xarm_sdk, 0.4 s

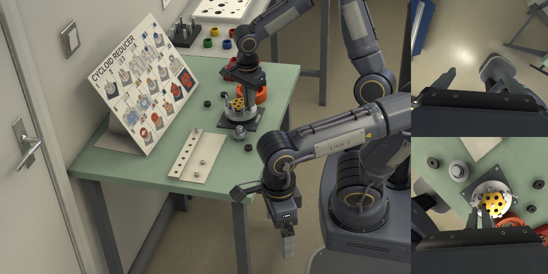R 439 -184 74, 0 1 -100, 86 -51 0, 9. L 202 461 200, 0 0 -100, 47 -88 0, 110. Base. Camera -10 1367 1186, 29 -74 -61, -95 -30 -9
right.set_servo_cartesian([438.5, -184.2, 73.6, -179.8, -0.3, 59.3])
right.set_gripper_position(70)
left.set_servo_cartesian([202.2, 460.7, 200.1, 179.8, 0.0, 28.3])
left.set_gripper_position(850)
base.move(0.0, 0.0, 0.0)

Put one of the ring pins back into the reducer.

right.set_servo_cartesian([437.8, -184.5, 84.0, -179.8, -0.2, 59.3])
right.set_gripper_position(186)
left.set_servo_cartesian([202.1, 460.6, 200.2, 179.8, 0.0, 28.3])
base.move(0.1, -0.1, 0.0)
